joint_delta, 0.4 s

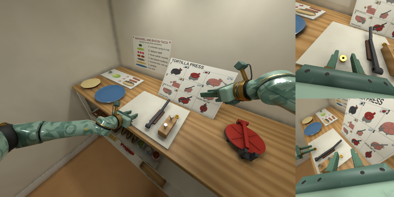R joints 75 56 -59 114 85 -65 -143, 571 -178 239, 63 48 -61, 60 -80 0, 38. L joints 58 56 -83 116 10 -48 -90, 544 184 53, 82 -32 -47, -36 -93 0, 38. Torso joints 332. Base. Head 11 40. Camera 152 16 518, 76 15 -64, 19 -98 0

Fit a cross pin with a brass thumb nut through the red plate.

L481474498454463521507500 B500500500 E499500
